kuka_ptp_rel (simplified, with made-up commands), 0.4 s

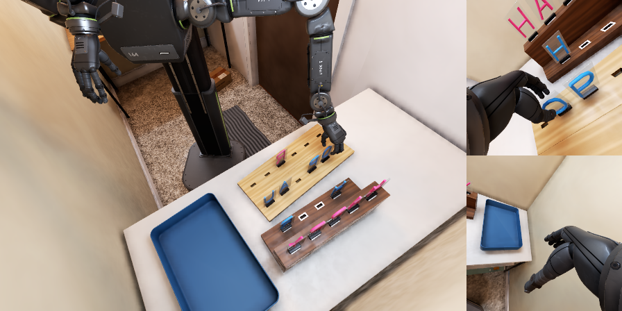R joints 147 16 -109 121 101 -69 100, 385 24 516, 0 0 -100, 100 0 0, 81, tips 13 -10 103, 18 89 104, 3 90 105, -11 90 102, -24 88 86. L joints 20 96 -83 89 -6 -18 134, 282 639 104, 0 0 -100, -73 -69 0, 31, tips 13 -17 104, 20 -60 105, 5 -61 105, -8 -34 56, -18 -33 50. Torso joints 875. Base. Camera 796 439 865, -51 -18 -84, -12 98 -14

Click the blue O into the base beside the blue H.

L: PTP_REL {A1 0.02, A2 -0.71, A3 -0.18, A4 -0.81, A5 -0.65, A6 0.07, A7 0.61}
L: GRIP(17.6)
L: SET_thumb({thumb_x 0.1, thumb_y -4.7, thumb_z 0.0})
L: SET_index({index_x 0.0, index_y 6.2, index_z 0.0})
L: SET_middle({middle_x 0.0, middle_y 6.3, middle_z 0.0})
